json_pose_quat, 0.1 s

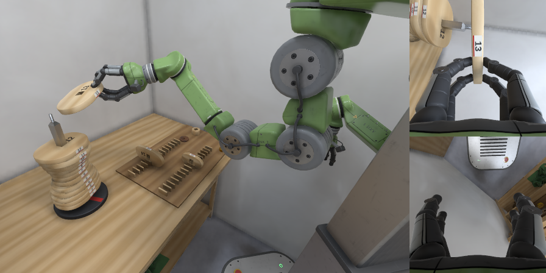R 261 -141 147, 0 0 -100, 0 100 0, 126, tips 18 -74 147, 18 74 147, -18 74 147, -18 -74 147. L 370 680 424, 0 96 -27, -10 27 96, 11, tips 19 13 146, 18 -14 146, -18 -13 146, -18 14 146. Base. Camera -273 480 637, 82 -20 -53, -19 -98 8
{"right": {"position": [0.261, -0.141, 0.147], "rotation": [0.001, 0.000, -1.000, 0.000], "gripper": 0.126, "thumb": [0.018, -0.074, 0.147], "index": [0.018, 0.074, 0.147], "middle": [-0.018, 0.074, 0.147], "ring": [-0.018, -0.074, 0.147]}, "left": {"position": [0.370, 0.680, 0.424], "rotation": [0.029, -0.039, 0.797, 0.602], "gripper": 0.011, "thumb": [0.019, 0.013, 0.146], "index": [0.018, -0.014, 0.146], "middle": [-0.018, -0.013, 0.146], "ring": [-0.018, 0.014, 0.146]}, "base": [0.000, 0.000, 0.000]}

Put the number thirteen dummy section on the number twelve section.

{"right": {"position": [0.260, -0.141, 0.147]}, "left": {"position": [0.345, 0.726, 0.408], "rotation": [0.043, 0.018, 0.743, 0.667], "gripper": 0.000, "thumb": [0.019, -0.013, 0.131], "index": [0.018, 0.023, 0.123], "middle": [-0.018, 0.023, 0.123], "ring": [-0.018, -0.022, 0.124]}}
